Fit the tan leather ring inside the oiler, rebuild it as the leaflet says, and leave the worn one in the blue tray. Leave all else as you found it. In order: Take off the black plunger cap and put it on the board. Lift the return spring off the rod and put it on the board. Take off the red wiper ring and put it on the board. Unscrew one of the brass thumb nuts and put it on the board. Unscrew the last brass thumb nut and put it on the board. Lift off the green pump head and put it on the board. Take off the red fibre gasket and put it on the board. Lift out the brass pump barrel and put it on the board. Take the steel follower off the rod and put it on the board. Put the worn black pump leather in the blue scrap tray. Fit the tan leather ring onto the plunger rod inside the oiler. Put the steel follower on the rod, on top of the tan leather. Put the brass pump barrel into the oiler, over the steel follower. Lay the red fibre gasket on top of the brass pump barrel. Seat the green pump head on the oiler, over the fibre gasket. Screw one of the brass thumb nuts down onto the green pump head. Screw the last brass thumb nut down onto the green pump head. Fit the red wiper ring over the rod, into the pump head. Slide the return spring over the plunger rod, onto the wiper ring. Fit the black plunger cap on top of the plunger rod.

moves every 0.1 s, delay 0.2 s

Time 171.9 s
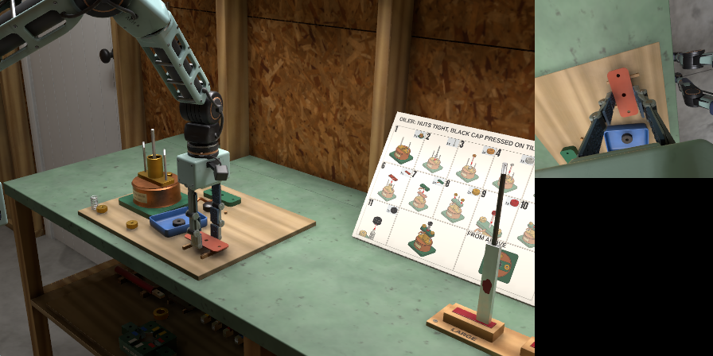C521 R471650563500600500430500428041e439517511

R492454512
R489454517
R486458523e485482504
R483461528
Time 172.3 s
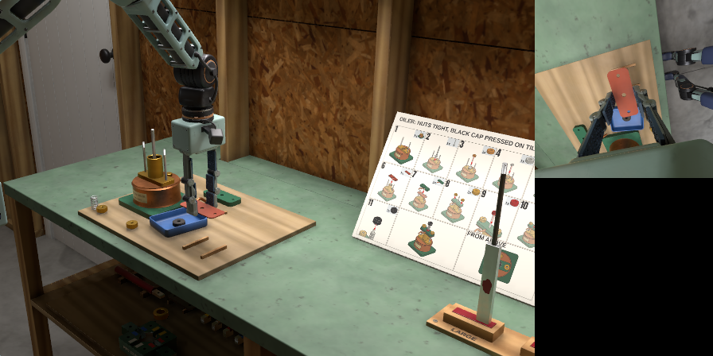C521 R468631567501600500430501428041e432507510

R481467531
R479470535
R477475537
R477479539
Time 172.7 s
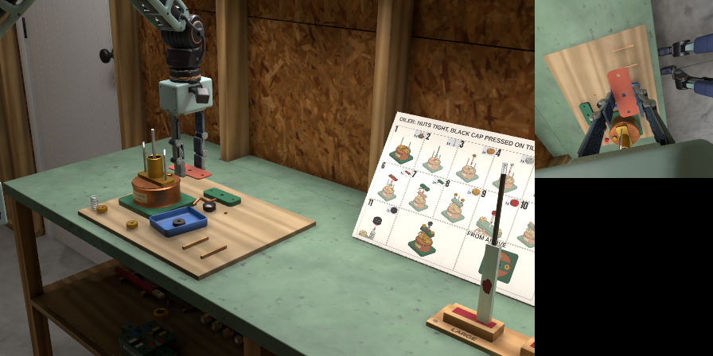C521 R460615580501600500430500428041e425499513

R476482540
R475485541
R474487543e498504526
R474491543
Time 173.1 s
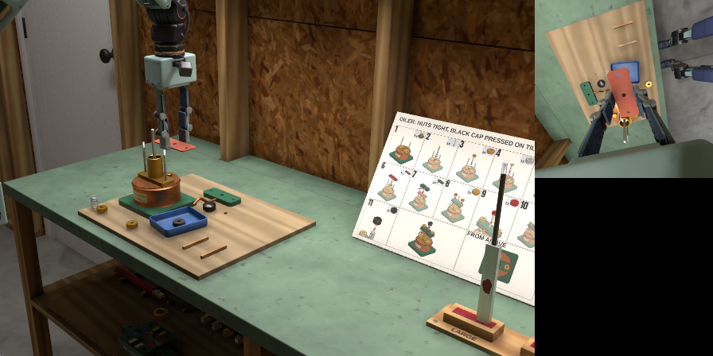C521 R450606597500600500430500428041e421496523

R475494541
R475496540
R481499531
R488501520
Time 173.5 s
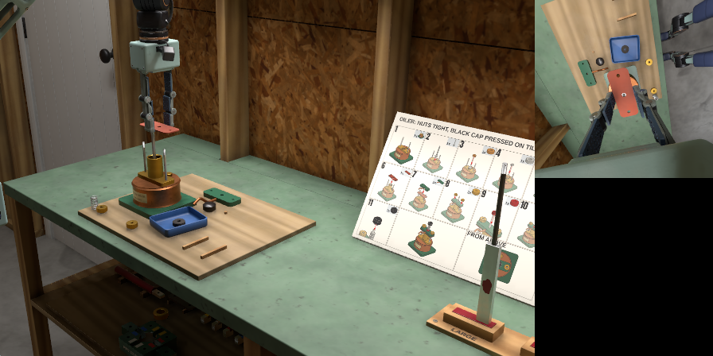C521 R439602615500600500430500428041e420498535

R495501509
R499500503
R500500500
hold
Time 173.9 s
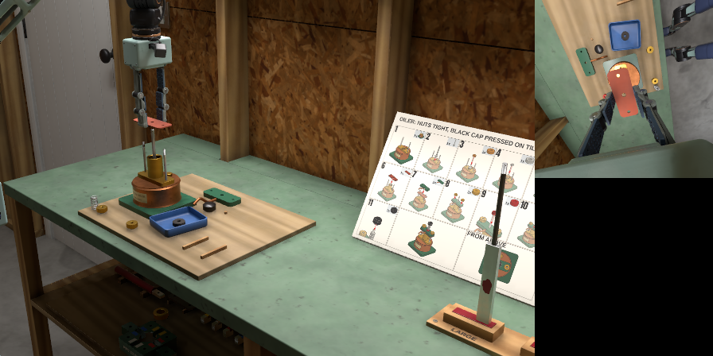C521 R435602623500600500430500428041e419500542

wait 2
R500507500
R500515500
R500521500
R500522500
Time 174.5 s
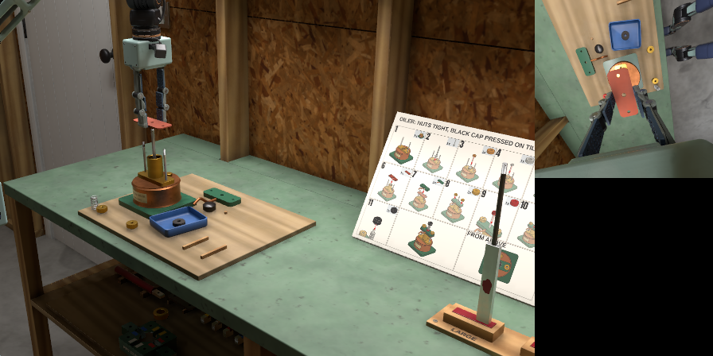C521 R435603623500600500430501428041e419501542

R500523500
R499523500e508512505
R500523500500500500500
R500521500
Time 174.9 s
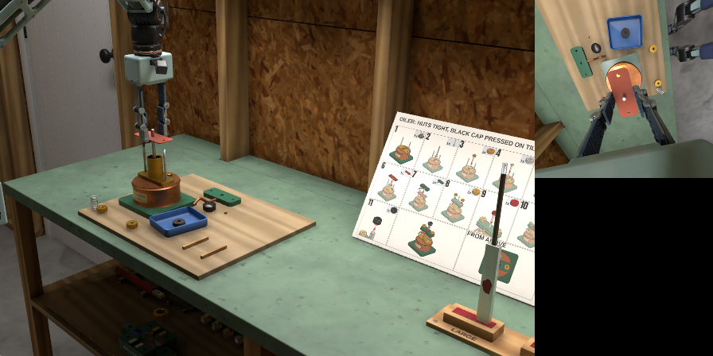C521 R435613623500600500430500428041e421504545

R500517500
R500514500
R500507500
R500502500
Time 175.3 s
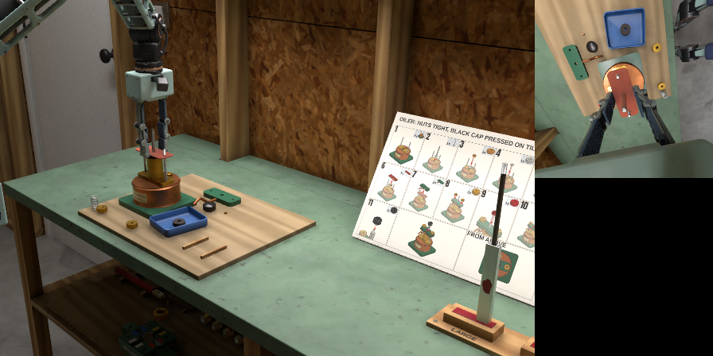C521 R434622623500600500430500428041e424509547

hold
hold
R500501500500500500511
hold
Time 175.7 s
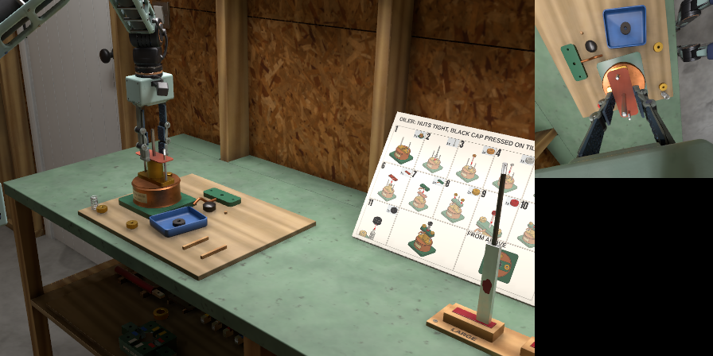C521 R434624623500600500430500428041e424509547

hold
hold
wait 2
R500491500
R500481500
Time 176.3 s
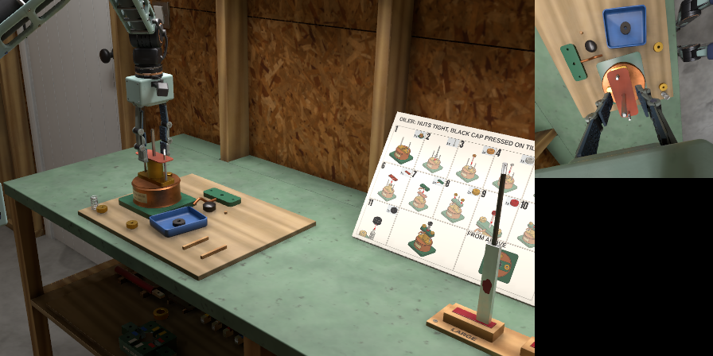C521 R434624623500600500430500428052e424510547

R500469500
R500463500
R501463500
R502468500
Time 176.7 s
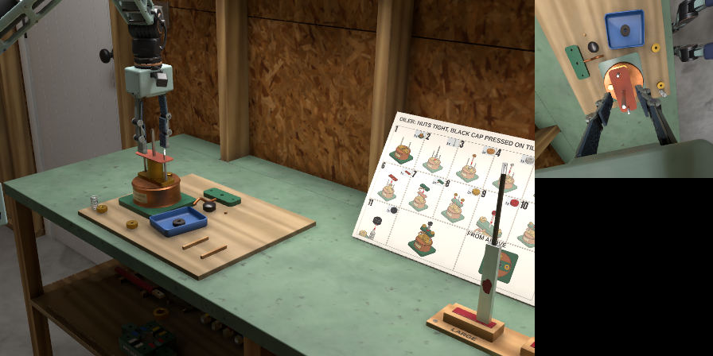C521 R434617623500600500430500428052e422506545

R512476501
R525484503
R538495504
R548505505
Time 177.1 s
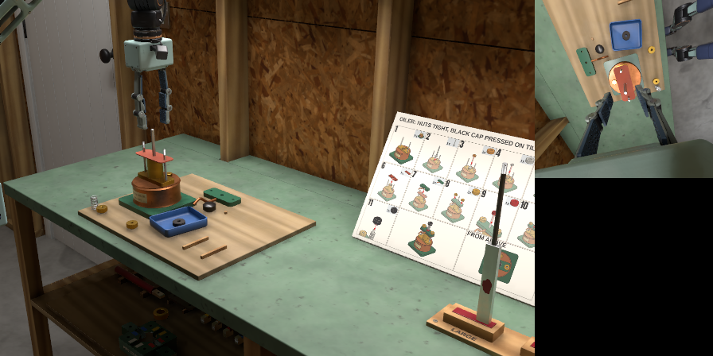C521 R437602623501600501430501428052e419501542

R553516506e523533511
R548525506500500500500
R544534505
R537540504
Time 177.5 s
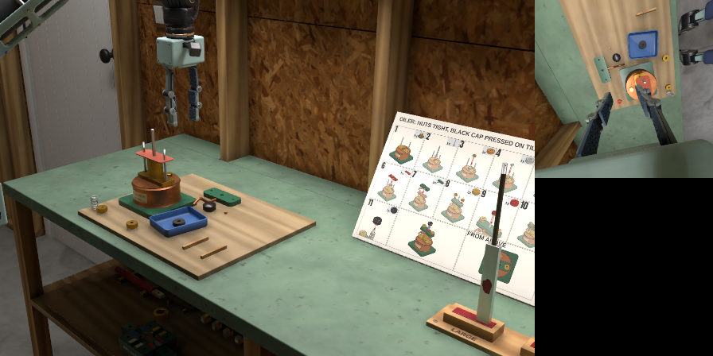C521 R456603625500600500430500428052e426511545

R530546504
R524550503
R517552502
R511552502
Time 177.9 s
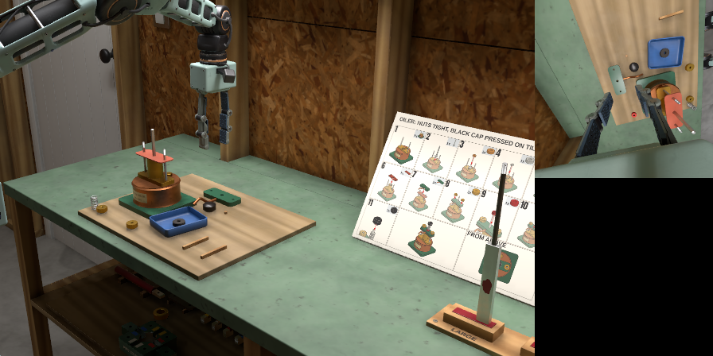C521 R472620626499600499430499428052e433527551

R505541502
R502530501
R500514501
R499505500
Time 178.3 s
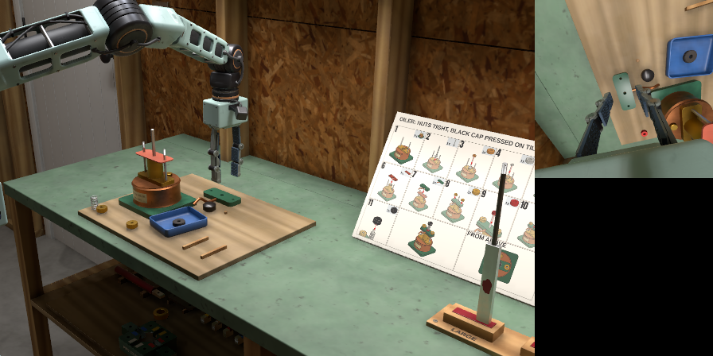C521 R477641627499600499431499428052e436541556

hold
hold
R500506500
R500513500
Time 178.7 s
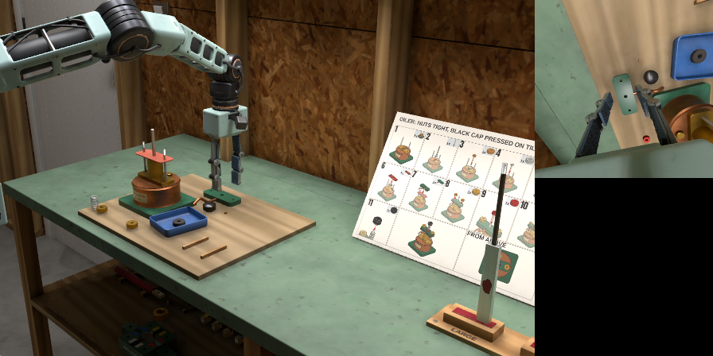C521 R477644627500600500431500428052e436543556

R500517500
R500517500e503513500
R500513500
R501509500
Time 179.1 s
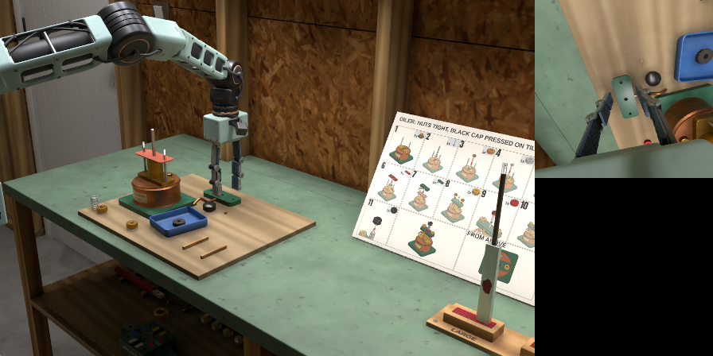C521 R477649627500600500431500428052e436546557

R500504501
hold
R500500500
hold
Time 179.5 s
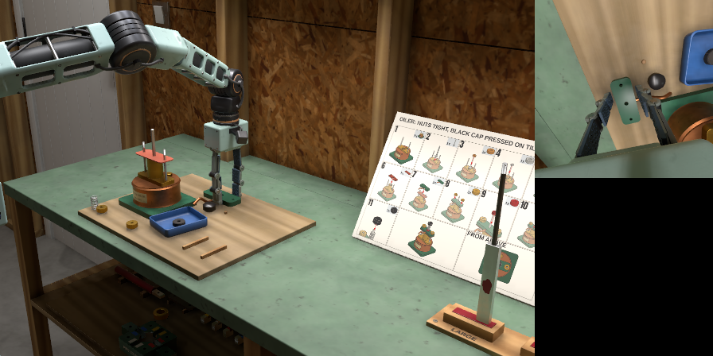C521 R478653627500600500431500428052e437549557

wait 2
R500500500500500500460
R500500500500500500460
R500500500500500500460
R500500500500500500460
R500500500500500500490
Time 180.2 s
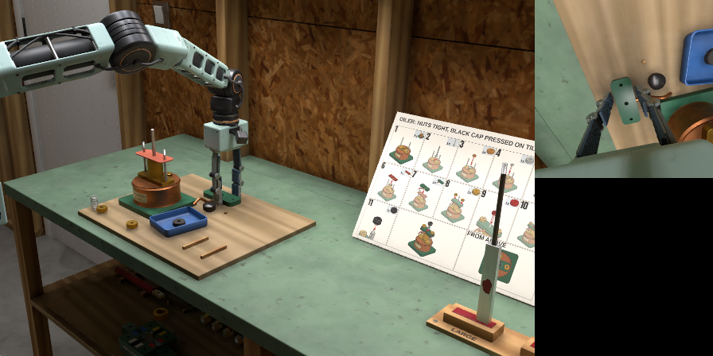C521 R478653627500600500431500428046e437549557

R500500500500500500490
R500494500500500500490
R500484500
R499469500
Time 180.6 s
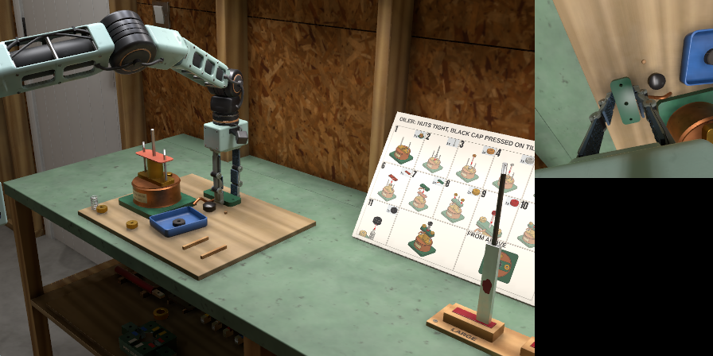C521 R478653627500600500431500428041e437549557

R497455499
R493449499
R490449498500500501500
R486452497
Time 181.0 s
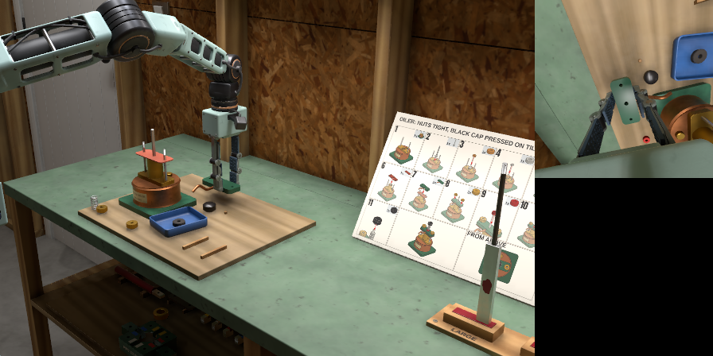C521 R477642627501600500431500428041e436541555

R481453496
R475454495e491466485
R470458494
R466465493
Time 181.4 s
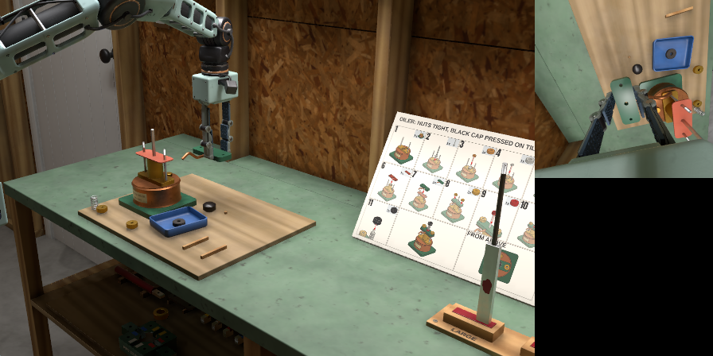C521 R471621626500600500431500428041e433525550

R461470492
R456475491
R454482491
R459491492
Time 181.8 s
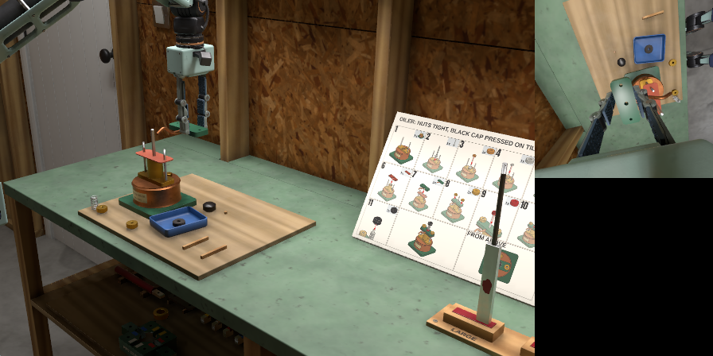C521 R457606623500600500430500428041e427510543

R472499494
R483502497
R493501499
hold
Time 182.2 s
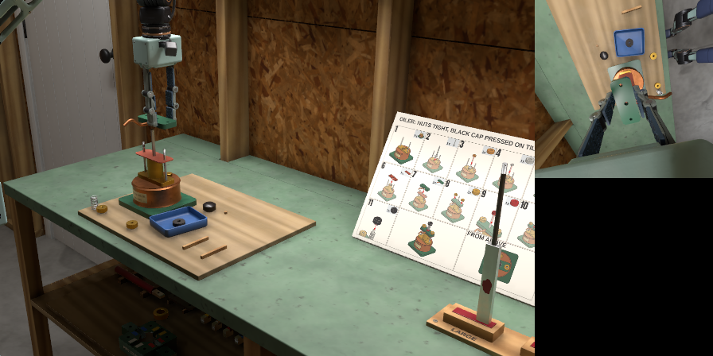C521 R440601620500600500430500428041e420500539

hold
R500504500
R500511499
R500518499
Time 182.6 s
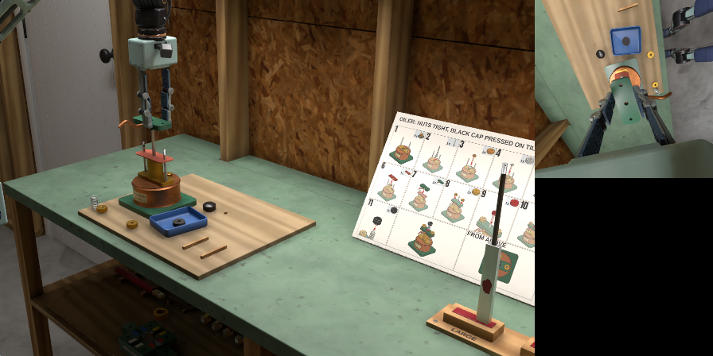C521 R438602619500600500430500428041e420500539

R500522500
R500522500e508511504
R500520500
R499518500
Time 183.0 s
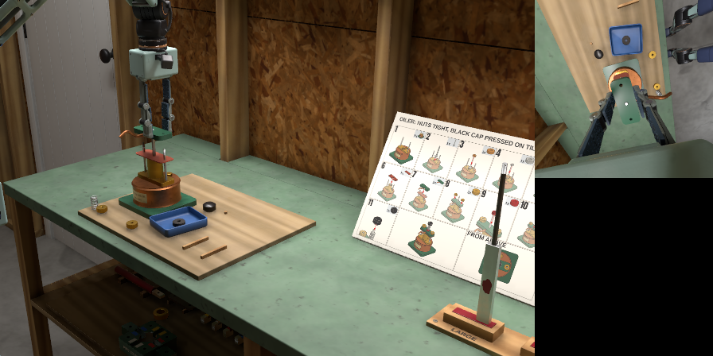C521 R438609619500600500430500428041e421503541

R499517500
R500514500
R500511500
R500505500
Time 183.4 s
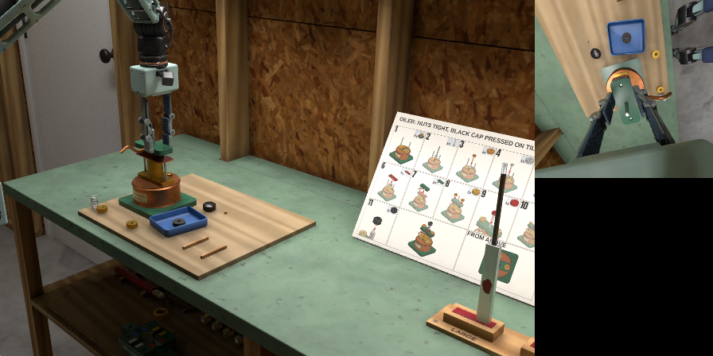C521 R438618619500600500430500428041e424507543

hold
hold
hold
R500501499500500500511
hold
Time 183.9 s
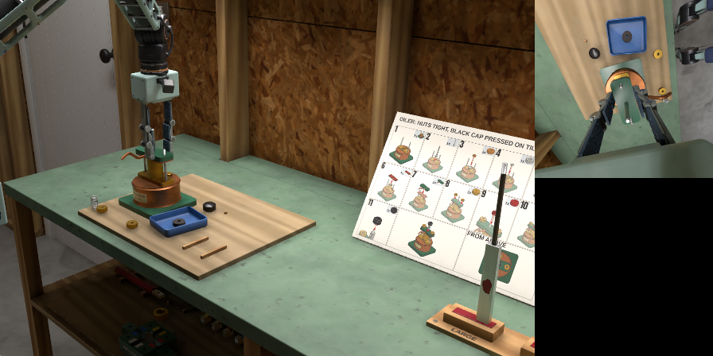C521 R438621619500600500430500428041e425508544

hold
hold
hold
hold
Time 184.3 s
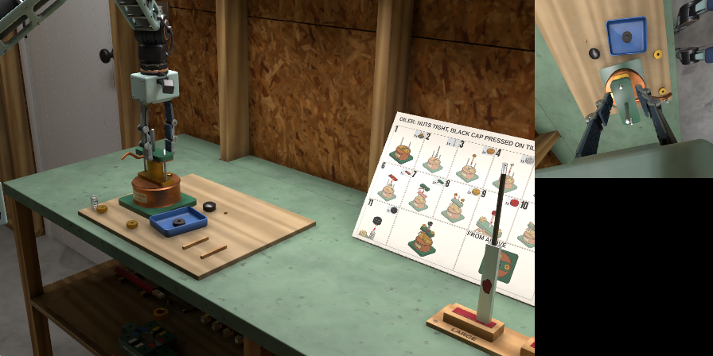C521 R438622619500600500430500428052e425508544

R500493500
R500484500
R500474500
R500467500
R500467500
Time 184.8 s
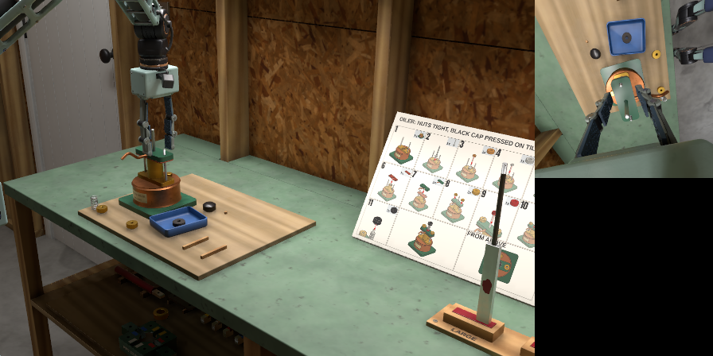C521 R438617619500600500430500428052e424506543

R499471500
R490478498
R479484495e490487492
R465494491e487486492
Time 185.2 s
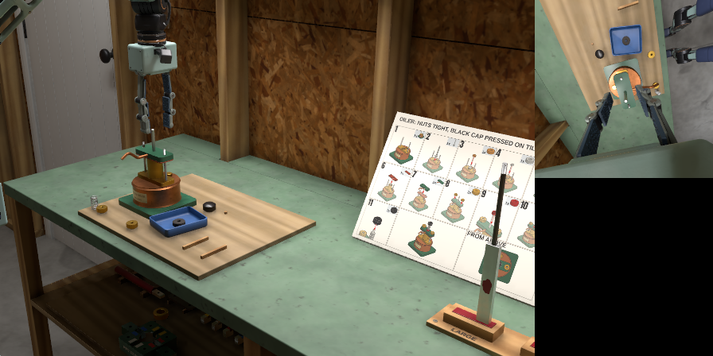C521 R438604619500600500430500428052e420501540

R457505489e485485495
R455518489e486489500
R458527490e491495506
R466535491e497502511
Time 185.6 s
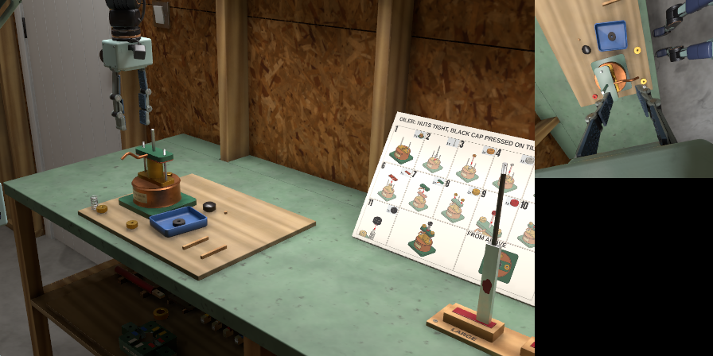C521 R422603615500600500430500428052e414494537

R471541492e501508516
R477546494e504513520
R483547496500500500500e506517524
R488548498
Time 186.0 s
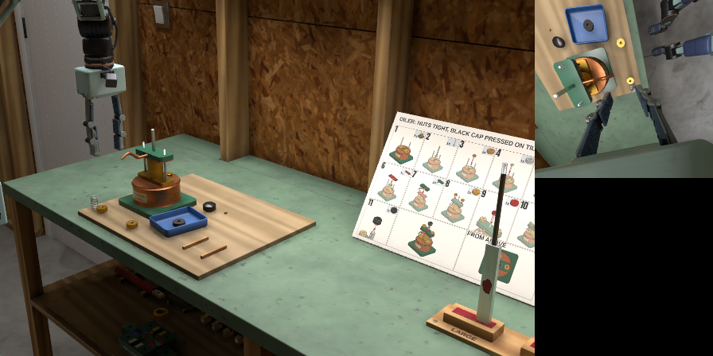C521 R408619612500600500430500428052e412494541

R492546498
R496536499
R499525499
R500512500
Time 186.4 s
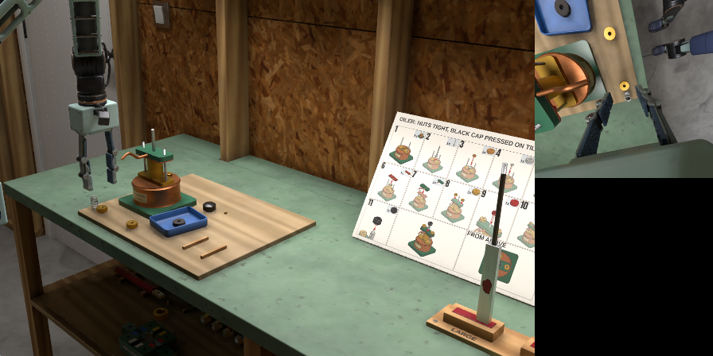C521 R403640611500600499430499428052e415503552

hold
hold
hold
R500507500
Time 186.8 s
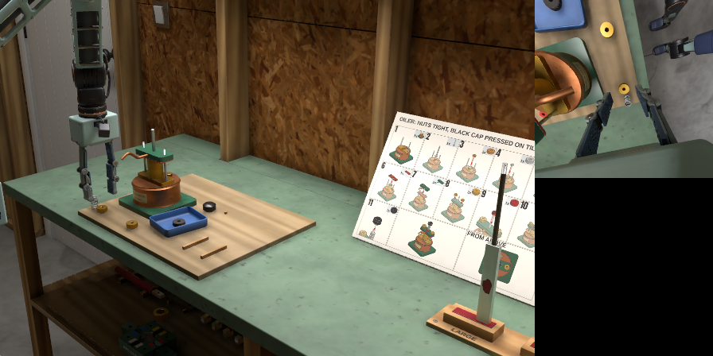C521 R403644611500600500430500428052e415506556

R500514499
R500518500
R500517500
R500515500
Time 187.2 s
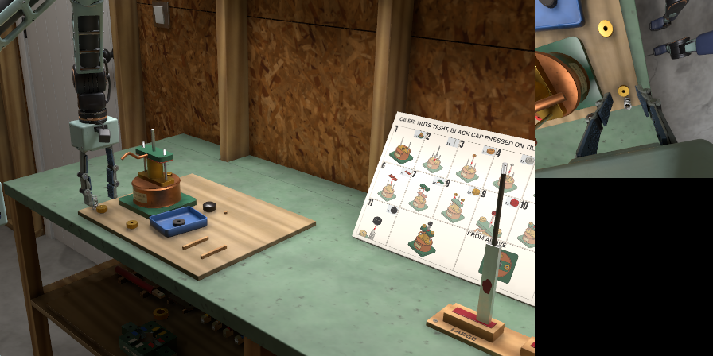C521 R403648610500600500430500428052e415508558

R500510500
R500504500
R500501500
hold
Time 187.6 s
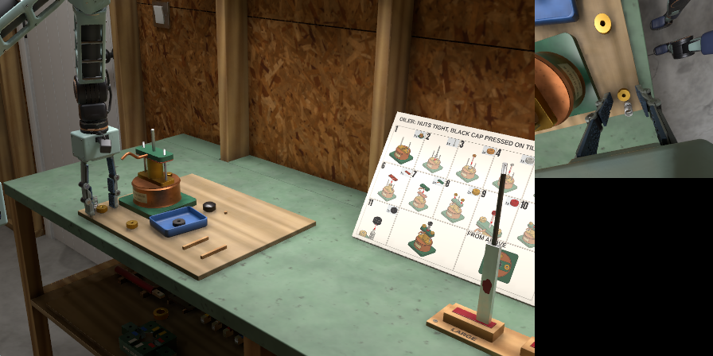C521 R403654611500600500430500428052e416512561

hold
R500500500500500500460
R500500500500500500460
R500500500500500500460
R500500500500500500460
hold
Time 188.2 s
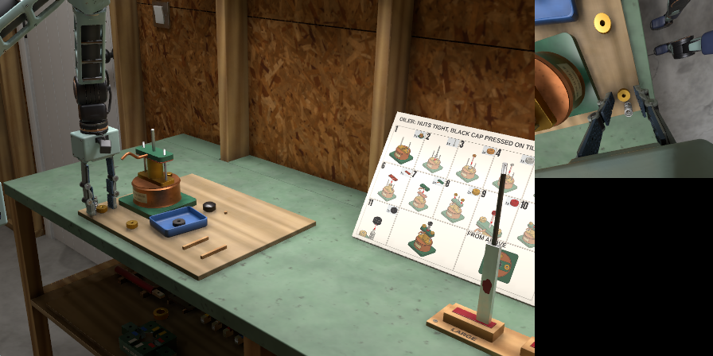C521 R403654611500600500430500428040e416512561

hold
R500494500
R500482500
R501468501
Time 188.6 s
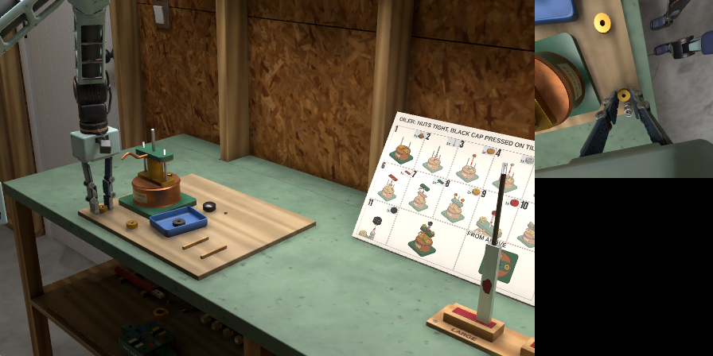C521 R403654611500600500430500428025e416512561

R503456502e499479475
R504454502499498500500
R505460503499494501500
R506464506500483501500
